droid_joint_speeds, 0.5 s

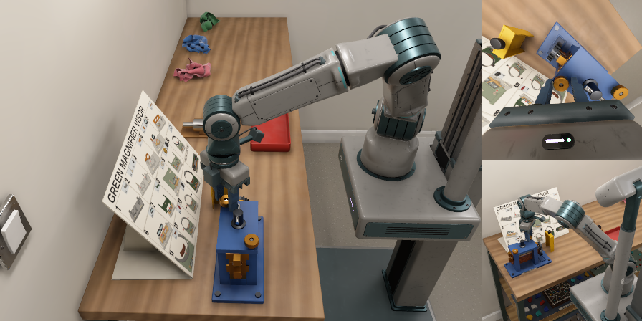R joints -71 38 -57 95 34 66 140, 503 276 1027, 0 0 -100, -70 71 0, 37. Torso joints 525. Base. Camera 431 913 1684, 4 -76 -65, -100 -4 -2

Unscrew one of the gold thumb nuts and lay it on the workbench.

[-0.07, 0.07, -0.14, 0.00, 0.12, 0.05, 0.65, 1.00, 0.000, 0.000, 0.000, 0.000]
